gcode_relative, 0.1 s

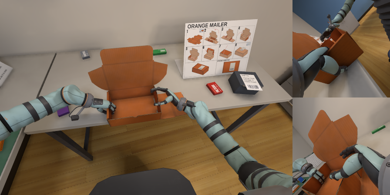R 471 -111 93, -2 100 -5, 99 3 10, 62, tips 13 2 105, 18 77 106, 3 77 105. L 463 108 15, 1 -20 -98, -4 98 -20, 5, tips 13 -31 104, 18 -48 104, 3 -49 105. Base. Head -8 49. Camera 107 -13 588, 59 -10 -80, -15 -99 1

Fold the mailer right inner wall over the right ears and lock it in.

T1 G91 G1 X-0.8 Y-3.9 Z5.9 A-2.5 B-1.9 C-0.1 S62.1
T2 G91 G1 X0.1 Y0.1 Z0.5 A0.4 B0.0 C0.0 S0.0
T2 M100 (thumb) 0.0 -1.0 -1.0
T2 M100 (middle) -0.2 1.2 -0.3
